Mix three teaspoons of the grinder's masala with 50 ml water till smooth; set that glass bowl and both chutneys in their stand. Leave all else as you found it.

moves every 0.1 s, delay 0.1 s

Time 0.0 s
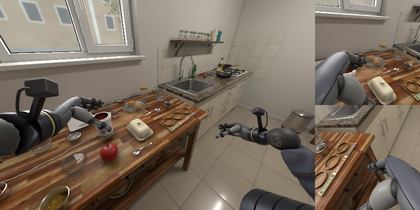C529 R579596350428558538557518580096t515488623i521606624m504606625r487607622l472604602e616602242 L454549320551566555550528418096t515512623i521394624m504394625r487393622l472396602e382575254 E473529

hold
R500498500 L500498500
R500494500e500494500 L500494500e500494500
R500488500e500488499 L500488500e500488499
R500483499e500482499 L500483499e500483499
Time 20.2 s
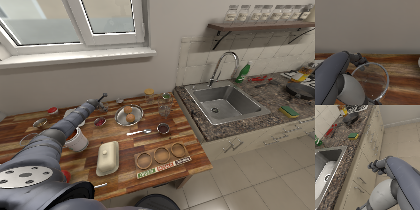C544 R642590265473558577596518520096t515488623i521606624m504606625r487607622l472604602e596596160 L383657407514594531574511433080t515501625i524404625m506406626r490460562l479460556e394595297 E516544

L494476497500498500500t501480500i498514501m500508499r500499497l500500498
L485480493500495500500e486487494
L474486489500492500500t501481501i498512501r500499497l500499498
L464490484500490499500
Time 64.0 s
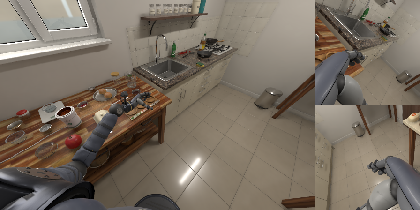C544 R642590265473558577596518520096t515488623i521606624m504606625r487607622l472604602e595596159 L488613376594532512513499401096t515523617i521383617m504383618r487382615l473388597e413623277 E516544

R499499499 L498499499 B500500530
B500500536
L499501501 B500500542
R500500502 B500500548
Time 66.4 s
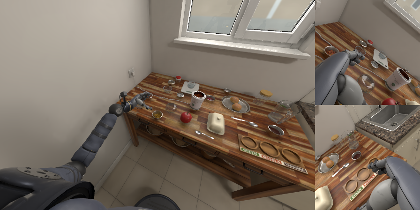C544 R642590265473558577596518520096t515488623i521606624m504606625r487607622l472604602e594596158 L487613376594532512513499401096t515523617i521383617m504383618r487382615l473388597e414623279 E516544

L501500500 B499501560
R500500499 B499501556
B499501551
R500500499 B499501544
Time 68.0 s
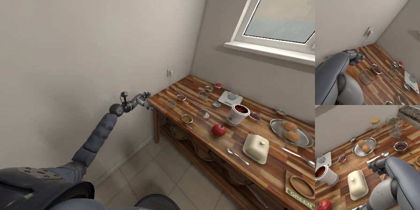C544 R642590265473558577596518520096t515488623i521606624m504606625r487607622l472604602e595596160 L488613376594532512513500401096t515523617i521383617m504383618r487382615l473388597e412623277 E516544

Ri498500500m500485500r500492501l500499501
Ri496500500m500453485r500462496l502480507
Ri495500500m501445465r502437471l505448498
Rm502457453r502446450l507437471
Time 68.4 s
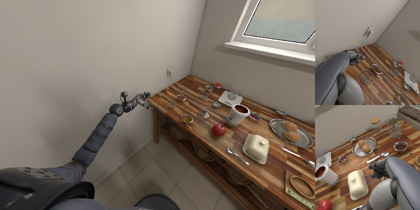C544 R642590265473558577596518520086t515488623i518605624m504573619r487582621l473593607e595596160 L488613376594532512513499401096t515523617i521383617m504383618r487382615l473388597e412623277 E516544

Ri498500500m502482464r502473451l505458452
Rr501495472
Rm501499494l500500482
hold
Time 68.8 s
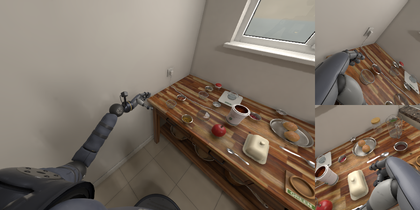C544 R642590265473558577596518520072t515488623i516605624m506544576r490540569l478538565e595596160 L488613376594532512513499401096t515523617i521383617m504383618r487382615l473388597e413623277 E516544

Rr500500498l501500498 E492500
Rr500500499 E470499
E437497
E404495
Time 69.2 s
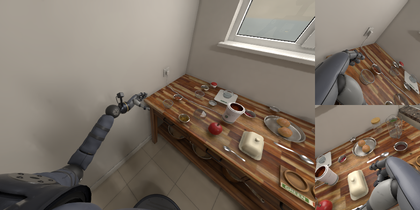C544 R640590274468558575595518527072t515488623i516605624m507544575r490540566l479539560e600596167 L478613375593532518520499402096t515523617i521383617m504383618r487382615l473388597e410623271 E512544

E378493
E367492
E370492
E389494
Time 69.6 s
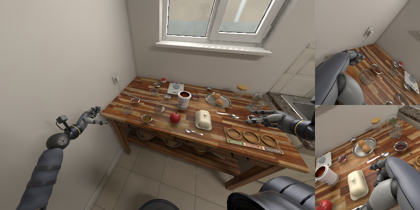C542 R607591329439558555575518564072t515488623i516605624m507544575r490540566l479539560e616597215 L418613353577532556559499419096t515523617i521383617m504383618r487382615l473388597e400623229 E487542

E421496
hold
hold
hold
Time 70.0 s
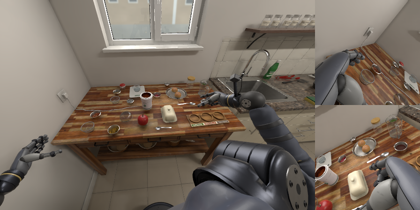C541 R558591363423558526543518588072t515488623i516605624m507544575r490540566l479539560e611597262 L375614310548532582586499449096t515523617i521383617m504383618r487382615l473388597e407624190 E464541

hold
hold
hold
hold
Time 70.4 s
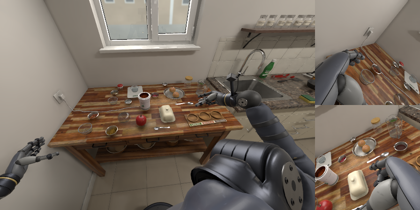C541 R556591364422558525542518589072t515488623i516605624m507544575r490540566l479539560e611597263 L374614309547532582587499450096t515523617i521383617m504383618r487382615l473388597e407624189 E463541

R497510504500499498500t500507502i500493502
R494522509500497496500t500512501i500489501
R489535514499495494500t500511501i500488501
R484544517499493491500t500510499i500488495
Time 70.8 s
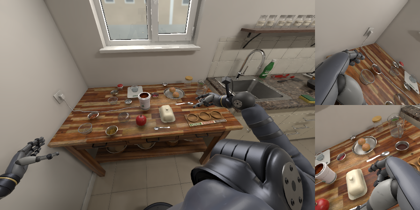C541 R555598367424561523540517590058t515497625i516596626m507544574r490540566l479539560e611597265 L374614309547532582587500450096t515523617i521383617m504383618r487382615l473388597e407624189 E463541

R479547516500491489500t500509495i500488488
R475546514500490489500t500511488i500487483e501494524
R470544511500489489500t501512484i501490487
R468543508501488488500t501510487i501490494
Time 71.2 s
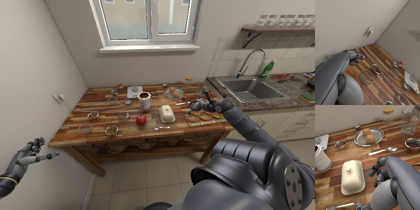C541 R545618373432572512529512595036t516510617i516579611m507544574r490540566l479539560e611597273 L374614309547532582587500450096t515523617i521383617m504383618r487382615l473388597e407624189 E463541

R466542506501487487500t501512492i501490498
R465541504502487487500t501510497i501495500
R465539503503487487500t500505499i500496500
R466537501503486488500t500501500i500498500
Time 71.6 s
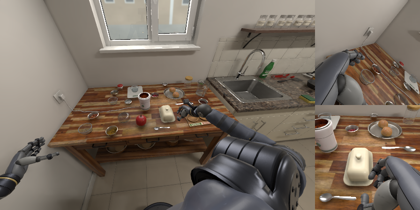C541 R533635375443582502514507599019t517522607i517569608m507544574r490540566l479539560e608595287 L374614309547532582587499450096t515523617i521383617m504383618r487382615l473388597e408624189 E463541

R466535500503486488500
R468534499503486488500t500502500
R474527499503488490500t500501499i500498499r500500499l500500499
R481519499503492493500t500504498i501495498m500500497r500501498l500500498
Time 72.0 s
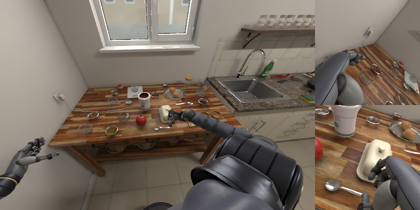C541 R519651375460592496494502600017t517524607i517568608m507544574r490540566l479539560e601599299 L374614309547532582587499450096t515523617i521383617m504383618r487382615l473388597e408624189 E463541

R490509499502496497500t500501500i500499500m499500500r500501500l500500499
Ri500502501m500500501r500500501l500500501
Rt500500501l500500501
hold
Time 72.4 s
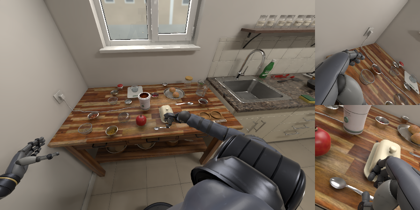C541 R514656375466594496486500599014t517526606i517567608m506544574r490540566l479539559e596602302 L374614309547532582587499450096t515523617i521383617m504383618r487382615l473388597e408624189 E463541

R500501500
R500506499
R501511499
R501516499500499500500
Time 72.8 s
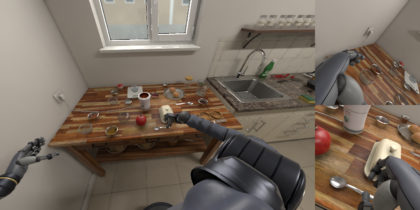C541 R514658374466594496486499599014t517526606i517568608m507544575r490540566l478539560e596603301 L374614309547532582587499450096t515523617i521383617m504383618r487382615l473388597e408624189 E463541

R500520499
R500521500
R500519500
R500514500
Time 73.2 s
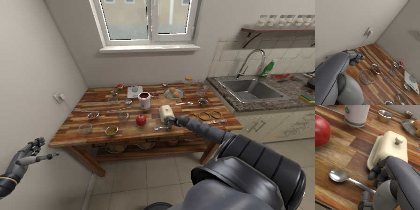C541 R514666374466594495485500599014t517526606i517568608m507544575r490540566l478539560e594606300 L374614309547532582587499450096t515523617i521383617m504383618r487382615l473388597e407624189 E463541

R500509500
R500505500
hold
Ri499501500
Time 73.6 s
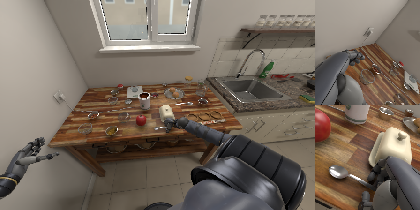C541 R514669374466594496485499599014t517526606i518567607m507544575r490540566l478539560e593608299 L374614309547532582587500450096t515523617i521383617m504383618r487382615l473388597e407624189 E463541

hold
Ri499502501
R501503501
Ri499503501
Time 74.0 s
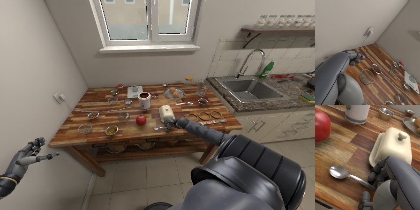C541 R514669374466594496485499599013t517526606i517566607m507544575r490540566l478539560e593608299 L374614309547532582587500450096t515523617i521383617m504383618r487382615l473388597e408624189 E463541

hold
hold
R500503501i499504501
hold
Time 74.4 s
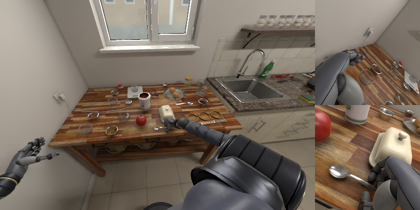C541 R514670374466594496485498599013t517526606i517566607m507544575r490540566l478539560e593608299 L374614309547532582587500450096t515523617i521383617m504383618r487382615l473388597e408624189 E463541

hold
hold
hold
Rt501505500i500497501
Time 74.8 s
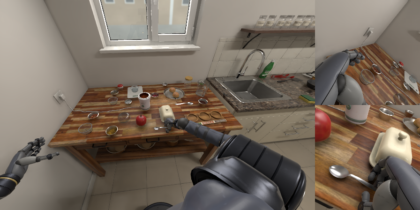C541 R514670374466594497485498599014t517526606i517567607m507544575r490540566l478539560e593609299 L374614309547532582587500450096t515523617i521383617m504383618r487382615l473388597e407624189 E463541

Ri501496501
Ri501496500
Rt500502500i500495500
Ri500495500
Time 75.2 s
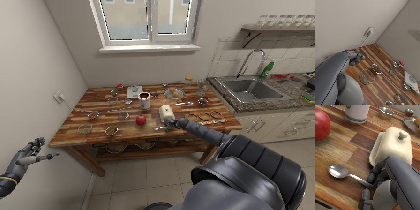C541 R514670374466594496485499599007t518531606i518562608m507544575r490540566l478539560e593609298 L374614309547532582587499450096t515523617i521383617m504383618r487382615l473388597e407624189 E463541

Rt500502500i500495500
Rt500503500i501495500
Rt500504500i501495500
Rt500504500i501495500
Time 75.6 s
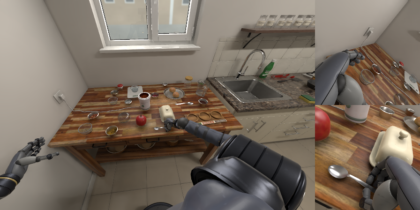C541 R514670374466594495485499599001t517534607i519556608m507544575r490540566l478539560e592609299 L374614309547532582587499450096t515523617i521383617m504383618r487382615l473388597e408624189 E463541

Rt500500499i500499500
Rt500502498i500497498m500500499r500500499l500500499
Ri500497497m500500497r500500497l501501498
R500500500499500500500t501504499i501496498l501500497
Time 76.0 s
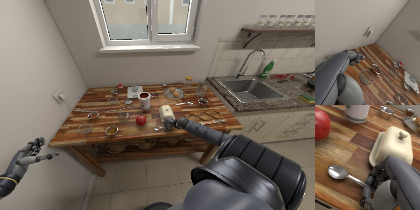C541 R514670374466594495485499599000t517535606i519554608m507544574r490540566l478539559e593608299 L374614309547532582587499450096t515523617i521383617m504383618r487382615l473388597e408624189 E463541

R500498500m500500497r500500497l501501498
R500496500m500500497r500501498l500501498
R500494500499500500500t500504498i500496498r500501498
R500491500t500505497i500495497m500500497r500501498l500500498
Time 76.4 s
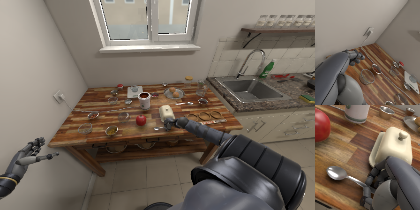C541 R514669374466594494485501599000t518535607i519554608m507544570r490541562l479540556e593608299 L374614309547532582587499450096t515523617i521383617m504383618r487382615l473388597e407624189 E463541

R500485501t501506497i501494497r500501498l500500498
R500483500
R500486500499500499500t501508496i501494497m500500498r500501498
R500491500i501493496m500500498r500500498l500501499
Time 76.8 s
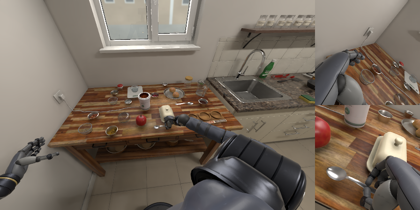C541 R514663374466594494485501599000t517535607i519553608m507544568r490542560l478540554e594605301 L374614309547532582587499450096t515523617i521383617m504383618r487382615l473388597e407624189 E463541

R500496500500500500500t501509495m500500497r500500498l500501498
hold
Rt502510494i502491495m500501498r499501498
hold
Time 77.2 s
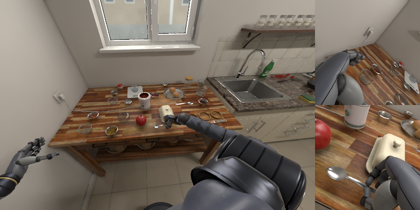C541 R514662374467594493485502599000t517535607i519553608m507544565r490542558l478541552e595604301 L374614309547532582587499450096t515523617i521383617m504383618r487382615l473388597e408624189 E463541

R499495503500498500500 L503500500500500502500
R498487507500495500500m500500499r500501499l500501499 L508501500499501505500
R497477512500491500500 L515503501499503510500
R495467516500486501500 L521504501498504514500
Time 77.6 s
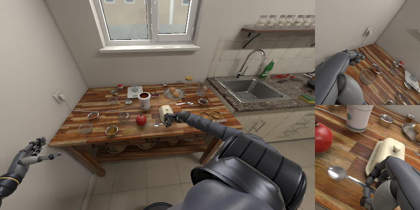C541 R514658376467594492480502598000t518535607i519553608m507545564r490543557l478542552e596602303 L376614309546535581586504449096t515523617i521383617m504383618r487382615l473388597e408624188 E463541

R495461519500483501500 L524505501498504517500
R495460518500483500500 L525505501498504518500
R495460517500483500500 L526505501497504517500
R495460515499482501500 L526505501497504517500
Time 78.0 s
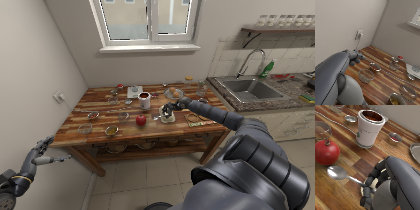C541 R511642383470594484457502590000t518535607i519553608m507545563r490543556l478542551e596590314 L387617309540549578579523444096t515523617i521383617m504383618r487382615l473388597e411625186 E463541

R496464512499484501500 L525505501498504517500
R497472509500488501500 L526504501498504517500
R499483505500492500500 L526505501498504517500
R500492502 L526505501498504518500
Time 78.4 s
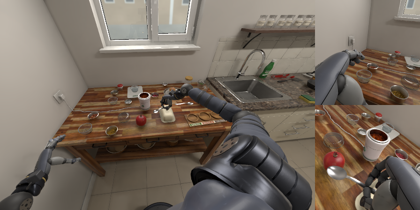C541 R510628388473594478439502580000t518535607i519553608m507545563r490543556l478542551e592586321 L398620309531561573568540438096t515523617i521383617m504383618r487382615l473388597e415627185 E463541

L526505501497504518500
L526505501497504517500
L526505501498505517500
L526506501498505517500
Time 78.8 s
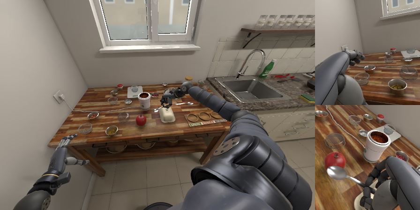C541 R510627389474594477438502578000t518535607i519553608m507545563r490543556l478542551e591586322 L407622310519569570554552434096t515523617i521383617m504383618r487382615l473388597e420630185 E463541

L527506501497504517500
L527506501497504517500
L523505501498504515500
L518504500499503512500
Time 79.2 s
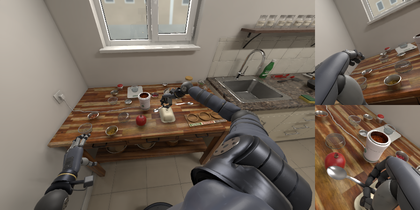C541 R510627389474594477438502579000t518535607i519553608m507545563r490543556l478542551e591586322 L419625310503575566532562428096t515523617i521383617m504383618r487382615l473388597e425632185 E463541

L511503500499502507500
R499500499
L500500500
L499500500500500500500
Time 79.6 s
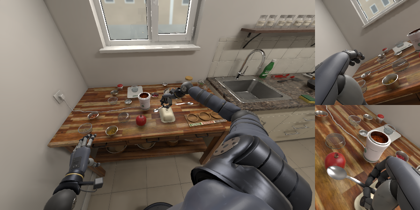C541 R510627388474594477438502579000t518535607i519553608m507545563r490543556l478542551e591586322 L423626310498576565524564427096t515523617i521383617m504383618r487382615l473388597e427632186 E463541

hold
B502500500
B509500498
L500500500 B520500495
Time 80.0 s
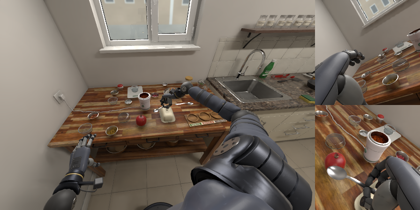C541 R510627388474594477438502579000t518535607i519553608m507545563r490543556l478542551e591586322 L423626310497576565524564427096t515523617i521383617m504383618r487382615l473388597e427632186 E463541

R498501502500500500500 B530500492
B539500489
B548499487
B555499486
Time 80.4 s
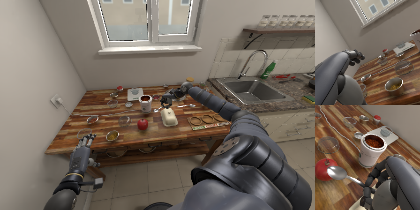C541 R510627388473594477438501579000t518535607i519553608m507545563r490543556l478542551e591586322 L423626310497576565524564427096t515523617i521383617m504383618r487382615l473388597e427632186 E463541

B560499486
B564499486
B567499484
Rt501511494i501492496r500500499 B568499484
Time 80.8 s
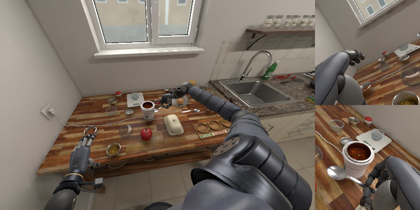C541 R510627388473594477438502579000t518535607i519553608m507545563r490543556l478542551e593586319 L423626310498576565524564427096t515523617i521383617m504383618r487382615l473388597e430632182 E463541

B568499484
R501500500 B565499485
B561499486
B555499487
